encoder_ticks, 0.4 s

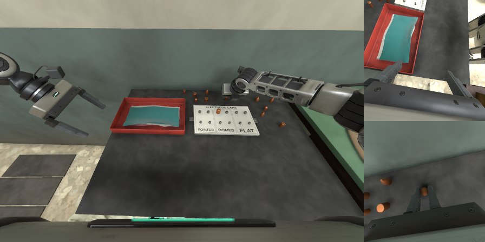R joints 73 39 -90 75 56 -53 49, 623 -245 21, 52 -1 -86, -2 -100 0, 19. L joints 91 83 -96 107 122 -73 -76, 369 295 145, -3 -57 -82, -100 6 0, 109. Torso joints 393. Base. Head 0 52. Camera 115 0 459, 61 0 -79, 0 -100 0
2875,2494,1019,2904,2682,1444,2610,19,3080,2991,950,3269,3437,1213,1187,109,393,0,0,2048,2047,2641

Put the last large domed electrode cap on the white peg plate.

2910,2515,1039,2947,2703,1393,2601,0,3080,2991,950,3270,3437,1213,1187,109,393,0,0,2048,2046,2639
